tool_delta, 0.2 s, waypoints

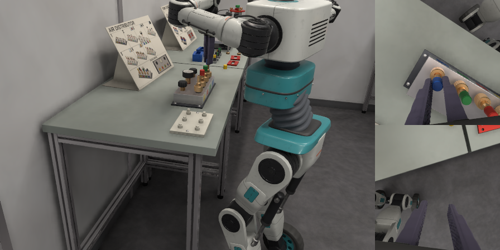R 377 362 1688, 0 100 0, 63 0 78, 40. L 103 402 1516, 0 100 0, 44 0 -90, 20. Base. Camera 1390, 1 43 90, 100 -2 0

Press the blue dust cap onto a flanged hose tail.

R500500500 L500500510500500500490 B500500500
